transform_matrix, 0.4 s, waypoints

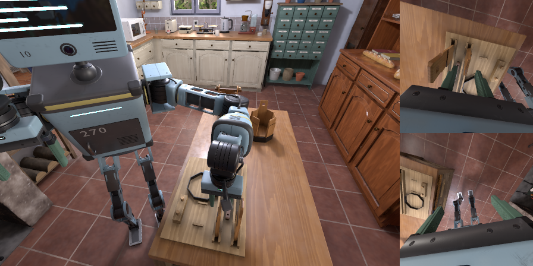R 417 -113 1185, 0 0 -100, 0 -100 0, 110. L 544 322 979, -1 1 -100, -53 -84 0, 41. Base. Camera 836 159 1510, -75 26 -61, 34 94 -2
right matrix: 1.000 -0.001 0.001 0.417 -0.001 -1.000 0.001 -0.113 0.001 -0.001 -1.000 1.185; gripper: 0.110
left matrix: 0.845 -0.535 -0.006 0.544 -0.535 -0.845 0.010 0.322 -0.011 -0.005 -1.000 0.979; gripper: 0.041
base: 0.000 0.000 0.000

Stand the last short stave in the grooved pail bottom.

left matrix: 0.844 -0.536 -0.002 0.545 -0.536 -0.844 0.007 0.320 -0.006 -0.005 -1.000 0.948
